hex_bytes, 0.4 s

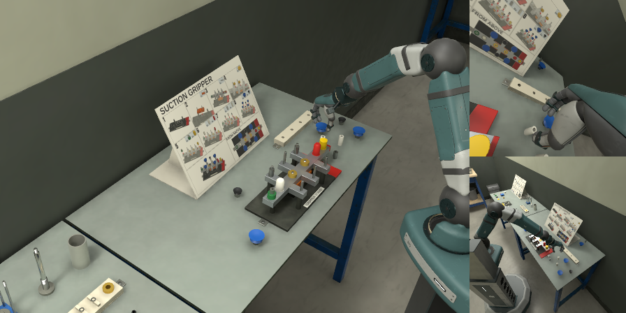R 341 983 1439, 8 100 5, -51 0 86, 42, tips 15 18 124, 24 75 125, 6 75 125. Base. Camera 1906, 3 62 78, 100 -5 0

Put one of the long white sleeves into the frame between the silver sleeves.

75A84D9658217E081E8F2800800800800800800800800800800800800
